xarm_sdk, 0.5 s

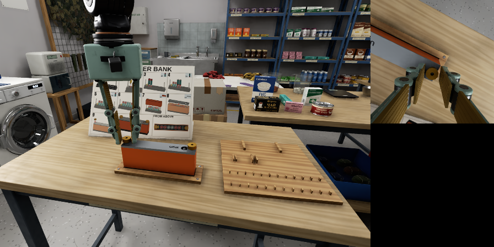R 812 -576 113, 0 0 -100, 95 32 0, 31. Base. Camera 552 -119 363, 17 -90 -40, -98 -19 1
arm.set_servo_cartesian([811.5, -576.1, 113.0, 180.0, 0.2, 108.9])
arm.set_gripper_position(152)
base.move(0.0, 0.0, 0.0)

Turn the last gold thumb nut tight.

arm.set_servo_cartesian([811.5, -576.3, 113.1, 179.9, 0.2, 108.3])
arm.set_gripper_position(74)
base.move(-0.1, 0.0, 0.0)
